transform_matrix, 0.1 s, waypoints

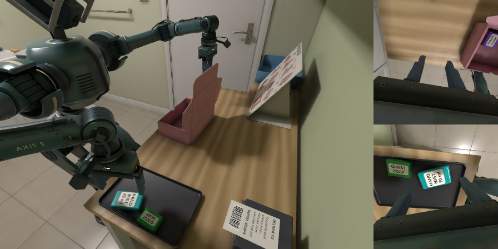R 399 -352 80, -1 -1 -100, -100 -9 1, 101. L 532 286 170, 0 0 -100, -29 -96 0, 44. Base. Camera 643 -589 509, -20 77 -61, 97 23 -2
right matrix: 0.093 -0.996 -0.011 0.399 -0.996 -0.093 -0.012 -0.352 0.011 0.012 -1.000 0.080; gripper: 0.101
left matrix: 0.958 -0.285 -0.003 0.532 -0.285 -0.958 0.002 0.286 -0.004 -0.001 -1.000 0.170; gripper: 0.044
base: 0.000 0.000 0.000

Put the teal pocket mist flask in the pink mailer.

right matrix: 0.102 -0.995 -0.010 0.398 -0.995 -0.102 -0.009 -0.352 0.008 0.010 -1.000 0.063
left matrix: 0.959 -0.285 0.003 0.531 -0.285 -0.959 -0.002 0.285 0.003 0.001 -1.000 0.170
